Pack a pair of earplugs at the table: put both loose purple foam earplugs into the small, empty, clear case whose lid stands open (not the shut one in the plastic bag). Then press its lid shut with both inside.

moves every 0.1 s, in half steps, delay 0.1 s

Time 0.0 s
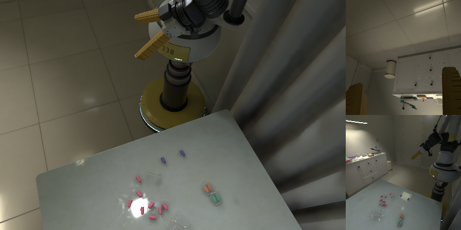C560 R483630392425565508508522403111e527515458

hold
R500504500
R500516500e500514500
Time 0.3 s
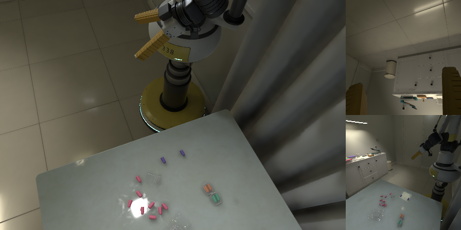C560 R483630392425565508508522403111e527515458

R500530500e500532502
R500544500e500544502
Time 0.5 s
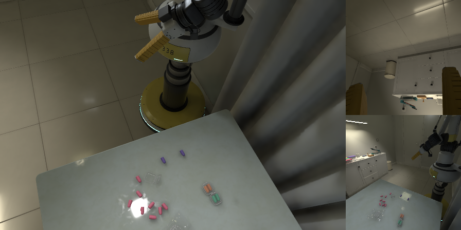C560 R483632392425565508508521403111e527515457

R500554500e501546488
R500552500e502544486
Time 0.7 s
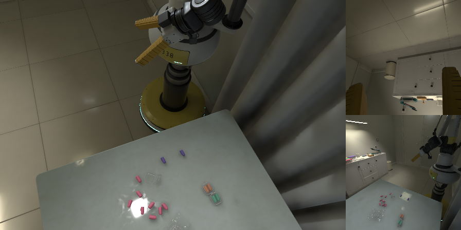C560 R483637392425565508508522403111e527520457

R500548498e500544496
R500540500e500542502
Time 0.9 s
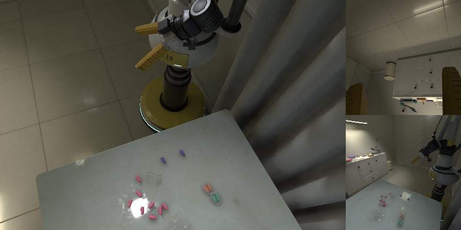C560 R483642392425565508508522403111e528525455

R500540500e500542504
R500544500e500544502
